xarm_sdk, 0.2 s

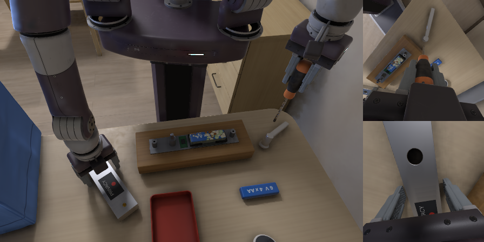R 430 -161 25, -1 0 -100, -70 71 1, 75. L 277 302 270, -1 0 -100, 64 76 0, 30. Base. Camera 694 69 621, -62 -4 -79, -9 100 2
right.set_servo_cartesian([429.8, -161.2, 24.6, 179.6, -0.7, -135.3])
right.set_gripper_position(675)
left.set_servo_cartesian([277.3, 302.4, 269.7, -179.9, -0.3, 139.9])
left.set_gripper_position(268)
base.move(0.0, 0.0, 0.0)

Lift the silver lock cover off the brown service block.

right.set_servo_cartesian([428.9, -160.3, 43.5, 179.6, -0.7, -135.0])
left.set_servo_cartesian([277.2, 302.4, 270.0, -179.9, -0.3, 139.9])
left.set_gripper_position(188)
base.move(0.1, -0.1, 0.0)
